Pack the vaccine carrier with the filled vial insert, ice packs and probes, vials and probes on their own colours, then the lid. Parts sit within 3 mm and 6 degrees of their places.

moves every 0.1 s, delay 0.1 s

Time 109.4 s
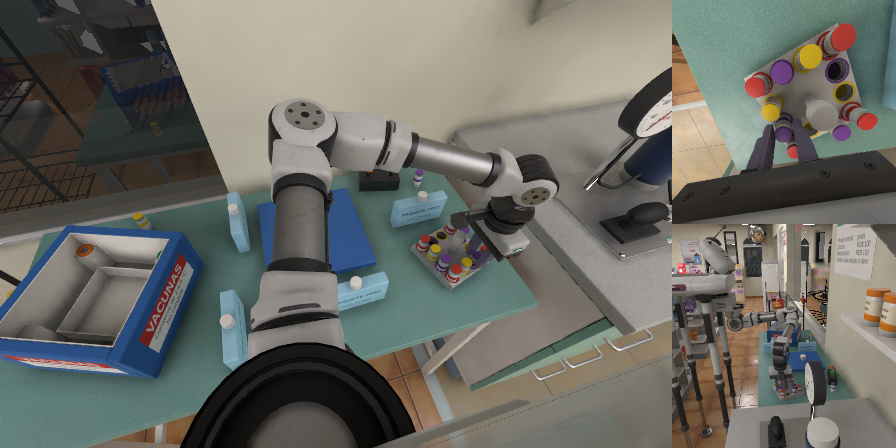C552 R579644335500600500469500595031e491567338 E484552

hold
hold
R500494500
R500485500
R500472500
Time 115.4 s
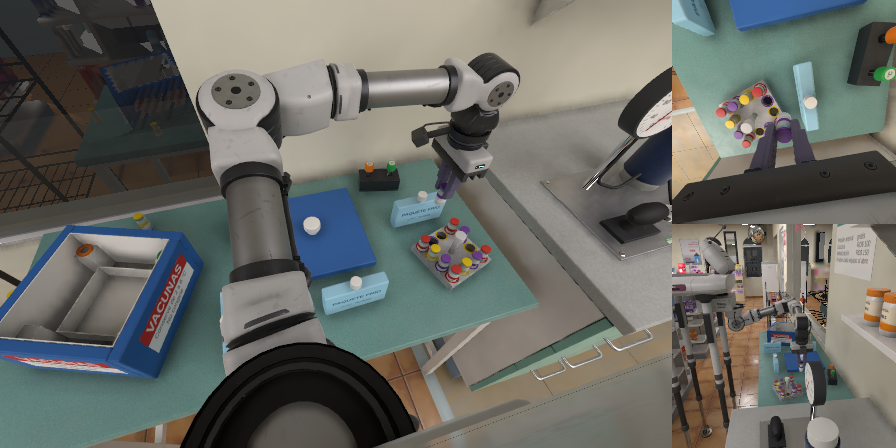C552 R560617356500600501470499595020e472554331 E484552

R501524487
R501533495e499518505
R500537499e499520505
R500533500e501517504
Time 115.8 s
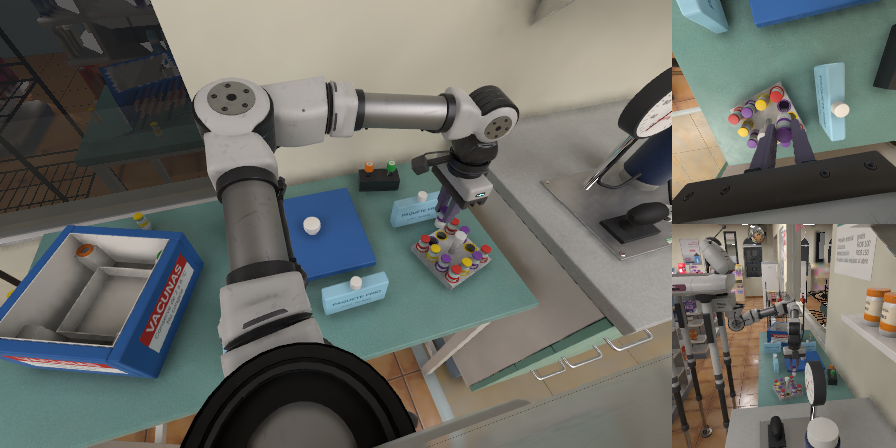C552 R560629350500600500470500595020e472561333 E484552

R500525500e502513503
R500514500
R500507500
R500502500
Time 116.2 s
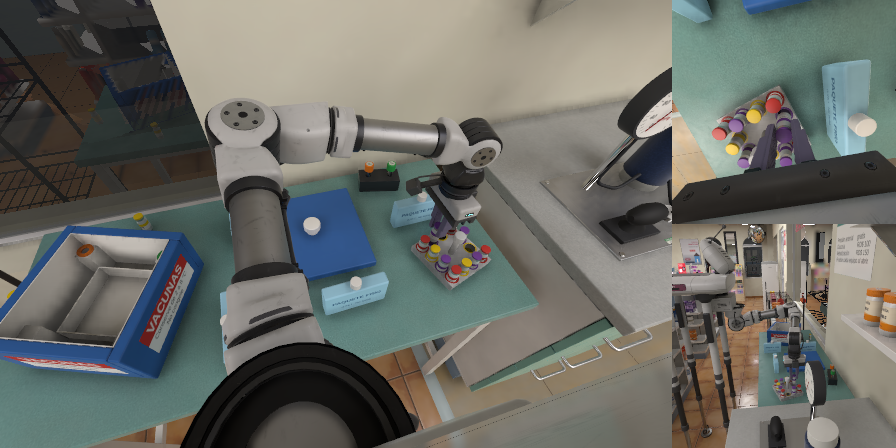C552 R560638350500600500470500595020e472565334 E484552

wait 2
R500500500
R500502500
R500504500
R500505500
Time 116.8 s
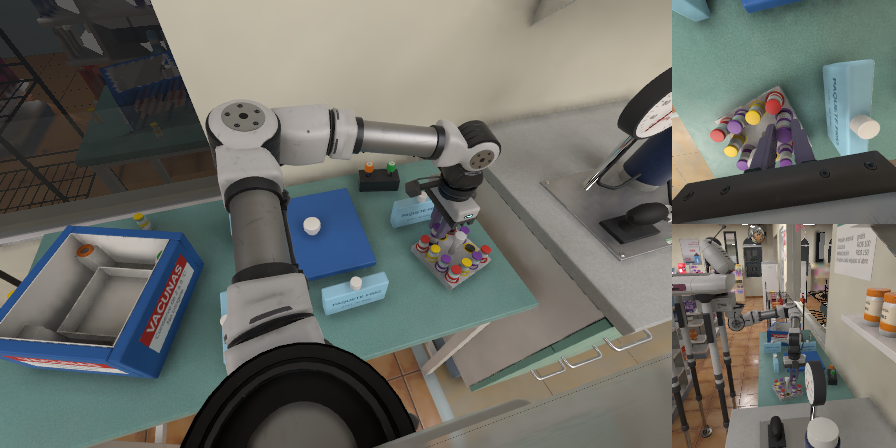C552 R560639350500600500470500595020e472566334 E484552

R500505500
R500505500
R500506500
R500506500
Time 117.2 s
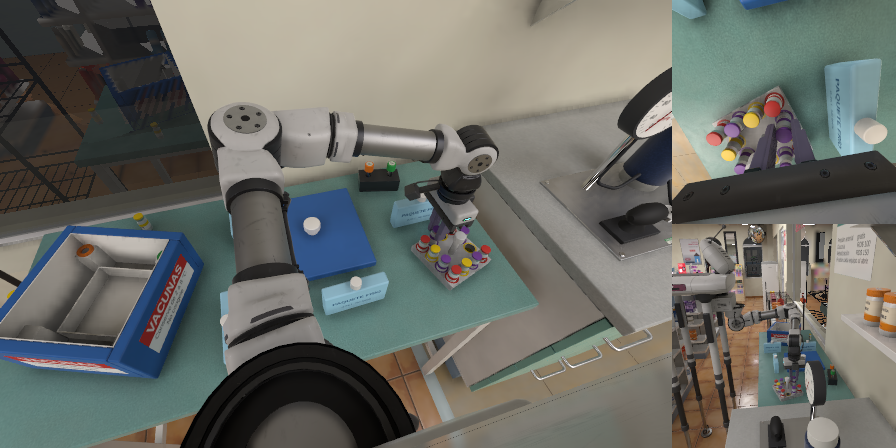C552 R560641350500600500470500595020e473567334 E484552

R500506500
R500505500
R500504500
R500503500500500500511
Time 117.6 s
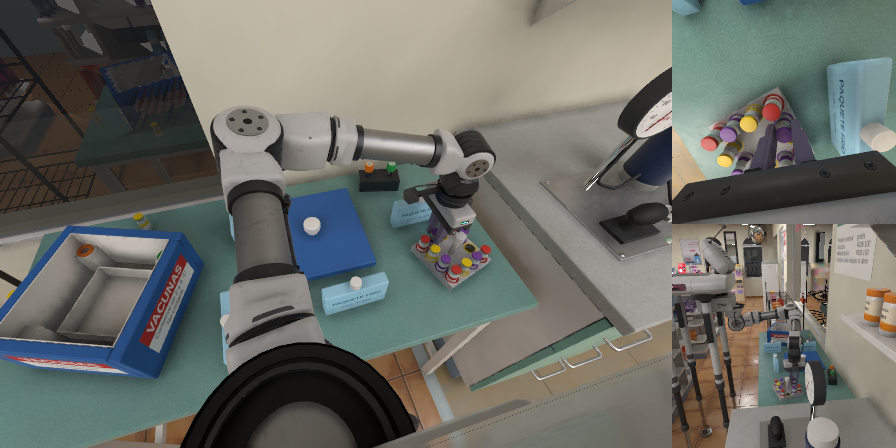C552 R560644350500600500470500595020e473568334 E484552

hold
hold
hold
hold
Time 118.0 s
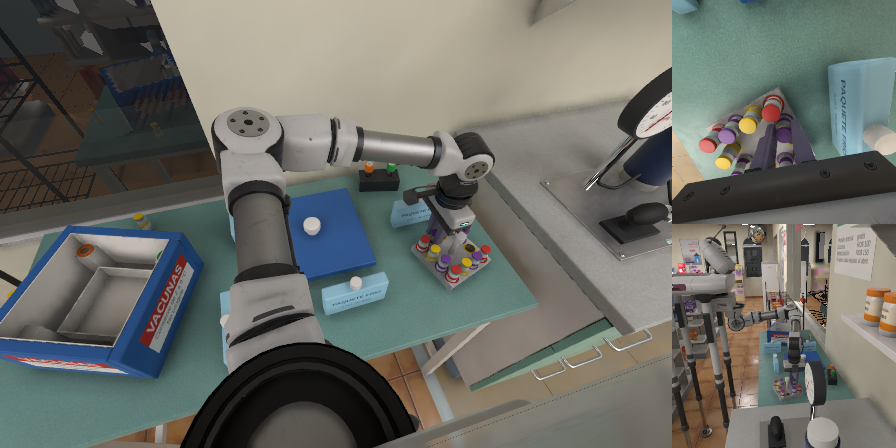C552 R560644350500600500470500595031e473568334 E484552

hold
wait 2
R499494500
R498485500
R491472500
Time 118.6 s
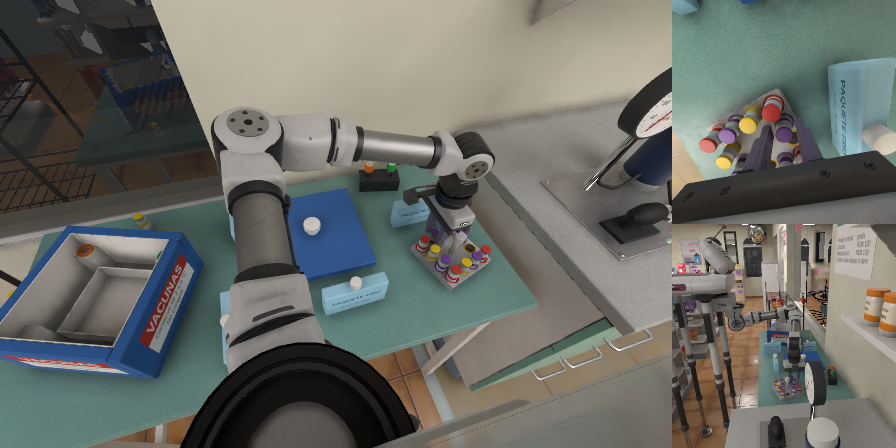C552 R560643350500600500470500595031e472566334 E484552

R482463501
R469465503
R456474503
R446485504500500500500
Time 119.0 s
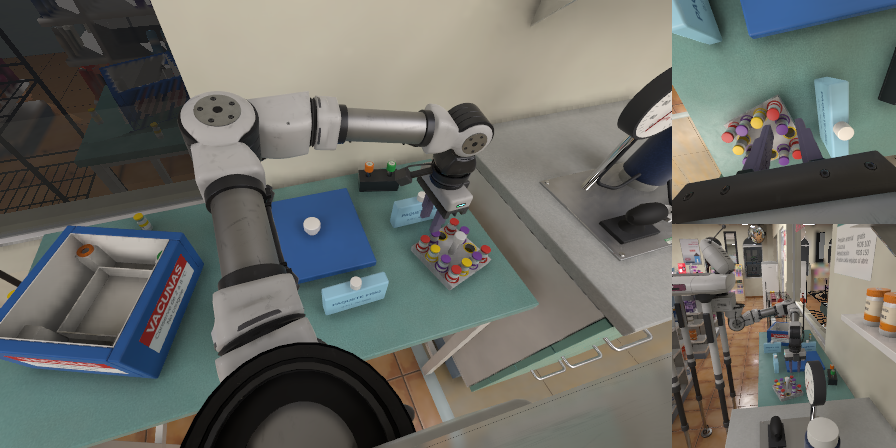C552 R550628351500600500470500595031e460559328 E484552

R441494504
R439499505
R439501505
R439501505
